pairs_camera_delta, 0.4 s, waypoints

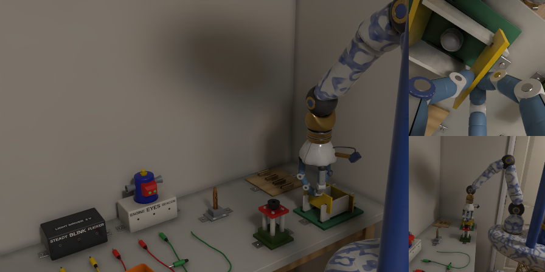R 289 143 1160, 4 91 41, -82 26 -50, 0, tips 0 -11 146, 6 4 144, -4 4 145. Camera 639, -4 -93 -36

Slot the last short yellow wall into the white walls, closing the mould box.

position x=+1 y=+10 z=+3 grip=+14 thumb thumb_x=+0 thumb_y=+20 thumb_z=-11 index index_x=-21 index_y=-13 index_z=-17 middle middle_x=+22 middle_y=-14 middle_z=-19
